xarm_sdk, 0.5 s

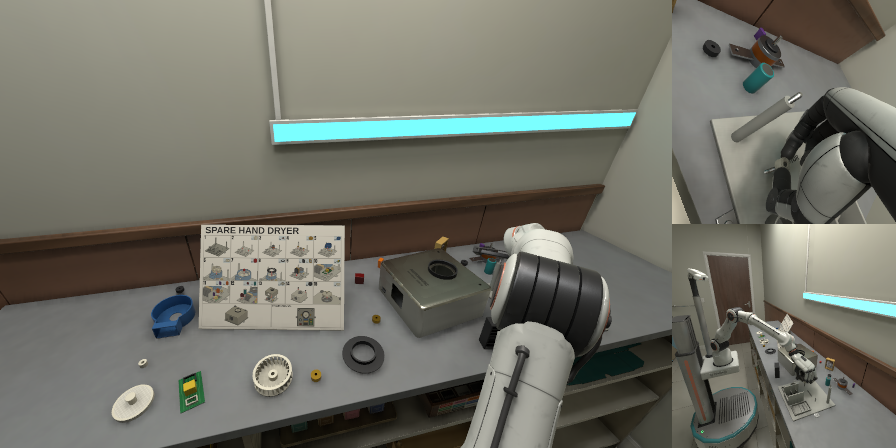R 558 -588 39, -11 -15 -98, 63 -77 5, 3, tips 24 48 154, 25 83 156, 9 62 97, -14 59 86, -31 57 78. Base. Camera 30 132 649, 86 -21 -47, -24 -97 0
arm.set_servo_cartesian([558.2, -588.2, 39.1, 177.3, 10.3, 38.8])
arm.set_gripper_position(21)
arm.move_thumb(24.3, 47.8, 154.2)
arm.move_index(25.4, 83.3, 156.4)
arm.move_middle(9.3, 61.8, 96.8)
arm.move_ring(-14.2, 58.6, 86.0)
arm.move_little(-30.5, 56.6, 77.9)
base.move(0.0, 0.0, 0.0)

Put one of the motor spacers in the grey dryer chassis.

arm.set_servo_cartesian([557.3, -588.5, 12.3, 176.7, 10.4, 38.8])
arm.set_gripper_position(1)
arm.move_thumb(24.6, 50.1, 153.3)
arm.move_index(25.5, 80.8, 155.3)
arm.move_middle(9.2, 61.9, 97.1)
arm.move_ring(-14.3, 58.7, 86.0)
arm.move_little(-29.9, 56.6, 78.0)
base.move(-0.1, 0.1, 0.0)
